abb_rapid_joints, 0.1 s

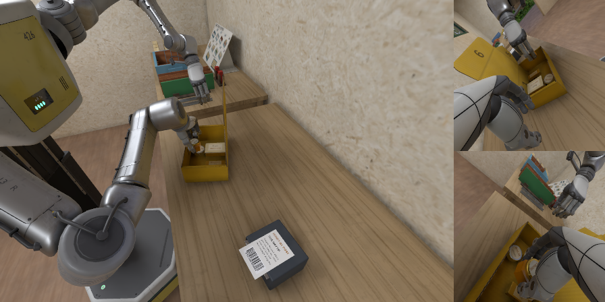R joints 48 31 -71 123 43 -62 3, 463 76 122, 18 0 -98, -1 100 0, 37, tips 14 22 134, 26 73 135, 7 77 135, -11 46 60. L joints 81 95 -112 129 104 -18 -49, 475 363 161, 17 4 -99, -25 97 0, 43, tips 14 -21 134, 25 -80 136, 6 -80 135, -11 -81 131. Torso joints 823. Base. Camera 612 -514 614, -3 74 -67, 100 -1 -6
T_ROB_R: MoveAbsJ [48.2,30.7,-71.3,123.3,42.8,-62.2,2.9], vmax, fine, tool0;
T_ROB_R: g_MoveTo 37.2;
T_ROB_R: Set_thumb [13.8,21.7,134.2];
T_ROB_R: Set_index [26.0,73.0,135.3];
T_ROB_R: Set_middle [7.1,77.3,135.3];
T_ROB_R: Set_ring [-10.7,46.2,60.5];
T_ROB_L: MoveAbsJ [80.5,94.9,-111.9,129.1,103.9,-17.7,-49.3], vmax, fine, tool0;
T_ROB_L: g_MoveTo 42.5;
T_ROB_L: Set_thumb [13.7,-21.4,134.4];
T_ROB_L: Set_index [24.7,-79.9,135.8];
T_ROB_L: Set_middle [6.4,-80.3,135.4];
T_ROB_L: Set_ring [-10.9,-80.8,131.5];
Set_torso [822.9];
Set_base [0.0,0.0,0.0];

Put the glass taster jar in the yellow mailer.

T_ROB_R: MoveAbsJ [44.7,28.2,-73.9,118.2,38.4,-58.5,0.9], vmax, fine, tool0;
T_ROB_R: g_MoveTo 22.6;
T_ROB_R: Set_thumb [12.8,32.7,132.2];
T_ROB_R: Set_index [25.0,67.6,134.0];
T_ROB_R: Set_middle [7.0,72.8,134.0];
T_ROB_R: Set_ring [-10.6,46.1,60.7];
T_ROB_L: MoveAbsJ [80.6,94.9,-112.0,129.2,103.6,-17.7,-48.9], vmax, fine, tool0;
T_ROB_L: Set_thumb [13.9,-20.7,134.4];
Set_base [0.1,0.0,0.0];
